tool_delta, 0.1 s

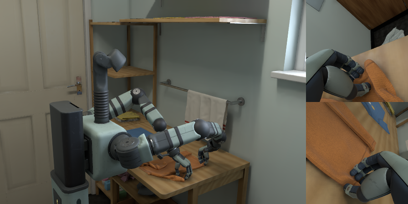R 281 713 1465, 1 100 -1, -49 1 87, 17, tips 13 25 104, 18 54 105, 4 56 105, -11 54 102. L 153 713 1309, 0 100 1, -94 -1 34, 19, tips 13 -23 104, 17 -55 105, 3 -56 105, -10 -54 102. Base. Camera 726, 0 25 97, 100 -1 0

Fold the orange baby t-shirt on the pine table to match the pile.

R500501503501500500483t502520493i499488496m500495498r500497500 L500502503500500500481t502478492i500512496m500506498r500504500 B500500500
